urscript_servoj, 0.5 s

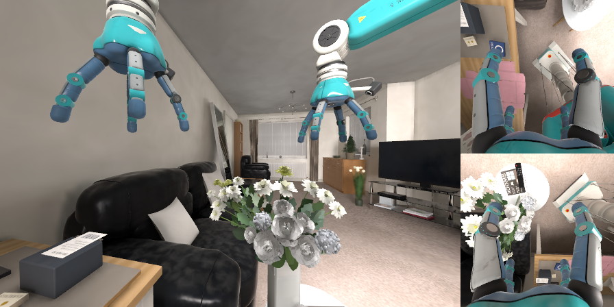R joints 13 137 -8 113 -45 79 104, 315 -450 1129, 0 0 -100, 0 100 0, 126, tips 0 -73 123, 72 0 123, 0 72 123, -72 0 123. L joints 114 17 -69 68 -71 100 -12, 413 -63 1141, 0 0 -100, 0 -100 0, 126, tips 0 73 123, 73 0 123, 0 -73 123, -73 0 123. Torso joints 433. Base. Head -34 1. Camera 151 -52 1097, 82 -57 -2, -57 -82 0
servoj([0.2218, 2.3890, -0.1332, 1.9678, -0.7798, 1.3744, 1.8144]) # right
rq_move(0) # right
set_thumb([0.000, -0.073, 0.123]) # right
set_index([0.072, 0.000, 0.123]) # right
set_middle([0.000, 0.072, 0.123]) # right
set_ring([-0.072, 0.000, 0.123]) # right
servoj([1.9976, 0.2987, -1.1985, 1.1868, -1.2314, 1.7530, -0.2109]) # left
rq_move(0) # left
set_thumb([0.000, 0.073, 0.123]) # left
set_index([0.073, 0.000, 0.123]) # left
set_middle([0.000, -0.073, 0.123]) # left
set_ring([-0.073, 0.000, 0.123]) # left
set_torso([0.433])
set_base([0.000, 0.000, 0.0000])
set_head([-0.6014, 0.0181])

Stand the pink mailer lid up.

servoj([0.2187, 2.3898, -0.1289, 1.9685, -0.7785, 1.3727, 1.8166]) # right
servoj([1.9986, 0.2977, -1.1985, 1.1857, -1.2311, 1.7537, -0.2104]) # left
set_base([-0.007, -0.013, 0.2942])
